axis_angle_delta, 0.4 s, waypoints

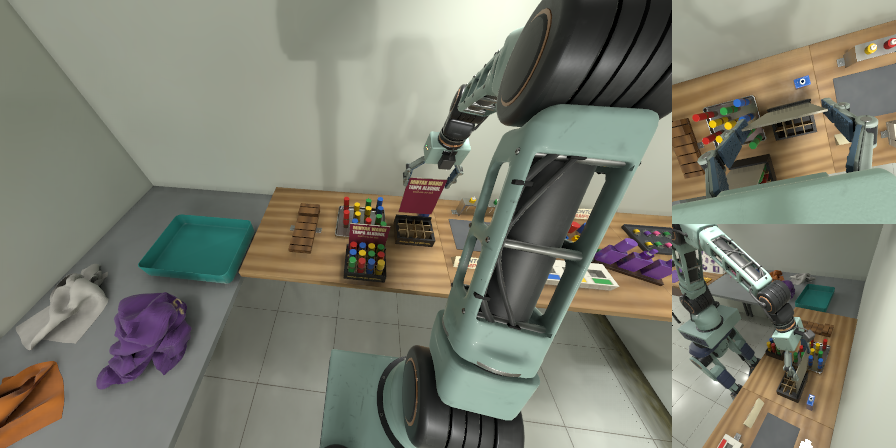R 603 -83 215, 26 0 -96, 1 -100 0, 120. Base. Camera -3 143 680, 65 7 -76, 11 -99 0

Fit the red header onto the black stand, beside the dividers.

position: 0.0 -0.2 -0.8; rotation: -0.87 -0.24 -0.44 0.3; gripper: 10.5
base: 0.0 0.0 0.0
